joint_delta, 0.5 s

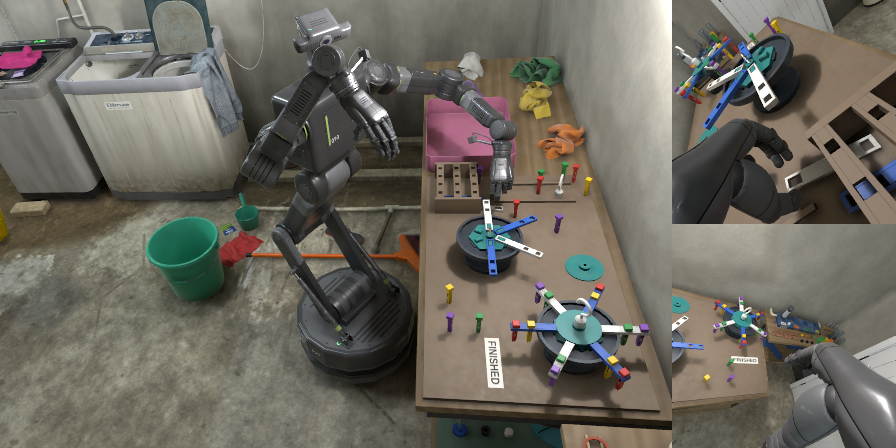R joints 118 45 -59 89 -97 114 -139, 434 -259 601, 0 0 -100, 100 0 0, 96, tips 15 -12 123, 21 106 124, 4 106 125, -13 107 122, -28 104 102. L joints 45 60 -57 86 97 -54 -48, 470 307 77, -1 0 -100, -51 86 0, 34, tips 15 -22 125, 23 -71 125, 7 -71 125, -10 -40 66, -22 -39 60. Torso joints 382. Base. Camera 1181 -1107 1352, -55 51 -66, 74 66 -12

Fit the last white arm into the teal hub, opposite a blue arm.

R499501500501501500501500 L506464480454517494428500t500500500i500500500m500500500r500500499l500500500 B500500500
